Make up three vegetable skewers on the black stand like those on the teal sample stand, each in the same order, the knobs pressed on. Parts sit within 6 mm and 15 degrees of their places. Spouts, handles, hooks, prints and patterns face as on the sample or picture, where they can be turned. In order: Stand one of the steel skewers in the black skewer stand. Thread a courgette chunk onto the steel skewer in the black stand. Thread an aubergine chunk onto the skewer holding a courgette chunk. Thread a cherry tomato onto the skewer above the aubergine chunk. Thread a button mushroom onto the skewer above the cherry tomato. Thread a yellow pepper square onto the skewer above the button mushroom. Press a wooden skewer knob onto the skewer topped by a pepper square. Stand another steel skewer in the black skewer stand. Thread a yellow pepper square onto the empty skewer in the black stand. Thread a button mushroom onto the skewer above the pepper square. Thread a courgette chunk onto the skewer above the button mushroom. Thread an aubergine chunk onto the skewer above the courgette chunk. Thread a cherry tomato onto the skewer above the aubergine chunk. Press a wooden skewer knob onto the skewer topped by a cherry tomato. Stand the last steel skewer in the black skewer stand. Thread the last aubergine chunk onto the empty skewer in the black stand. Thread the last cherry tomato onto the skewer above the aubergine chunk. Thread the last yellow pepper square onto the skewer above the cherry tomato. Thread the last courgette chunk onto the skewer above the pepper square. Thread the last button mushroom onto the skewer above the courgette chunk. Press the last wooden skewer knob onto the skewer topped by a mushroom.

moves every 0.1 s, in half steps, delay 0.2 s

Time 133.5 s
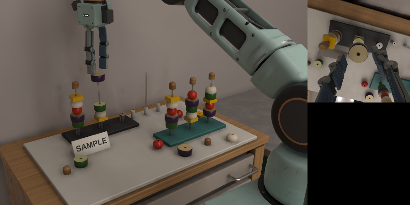C522 R457569501499600501540500591053e515507434

hold
hold
R500502500
R500512500
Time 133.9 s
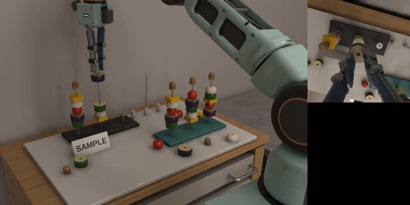C522 R457569502499600500540500591019e515507434

R501524498
R501540498
R501550498
R500562500
